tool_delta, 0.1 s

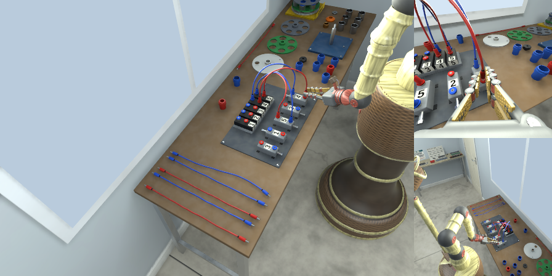R 371 1074 1091, -53 49 70, 80 -1 60, 12. Base. Camera 2012, -9 78 62, 99 11 0

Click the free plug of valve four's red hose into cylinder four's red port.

R492500504500499499488 B500500500
